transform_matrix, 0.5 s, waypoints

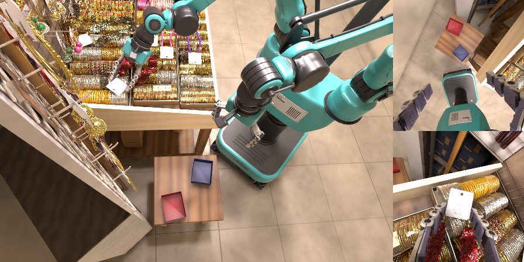R 621 -533 871, 61 -12 -79, 18 -94 28, 54. L 556 -89 986, 0 0 -100, 0 -100 0, 116. Camera 896 -23 1617, -38 -21 -90, -65 75 10
right matrix: 0.774 0.184 0.605 0.621 0.315 -0.942 -0.116 -0.533 0.549 0.281 -0.787 0.871; gripper: 0.054
left matrix: 1.000 0.000 -0.002 0.556 0.000 -1.000 0.002 -0.089 -0.002 -0.002 -1.000 0.986; gripper: 0.116

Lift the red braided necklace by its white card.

right matrix: 0.764 0.208 0.612 0.617 0.328 -0.940 -0.091 -0.530 0.556 0.270 -0.786 0.883; gripper: 0.045
left matrix: 1.000 -0.028 -0.015 0.551 -0.028 -0.998 -0.058 -0.101 -0.014 0.058 -0.998 0.993; gripper: 0.108
